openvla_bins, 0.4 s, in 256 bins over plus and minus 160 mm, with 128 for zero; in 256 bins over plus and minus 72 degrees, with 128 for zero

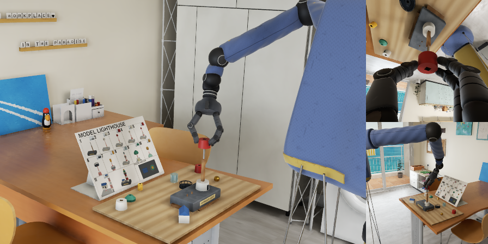R 88 72 1880, -13 97 -22, 98 9 -20, 40, tips 0 -31 176, 15 32 178, -15 30 178. Base. Camera 834, 4 -96 -26

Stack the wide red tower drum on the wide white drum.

126 174 141 128 128 128 43 128 128 128 128 128 128 128 128 128 128 128 128
